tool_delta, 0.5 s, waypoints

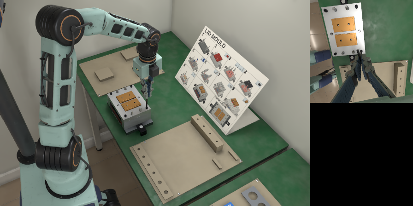R -21 888 884, -2 100 0, 78 1 62, 4. Base. Camera 1059, 1 73 68, 100 -1 0

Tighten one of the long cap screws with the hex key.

R500500500500500507496 B500500500
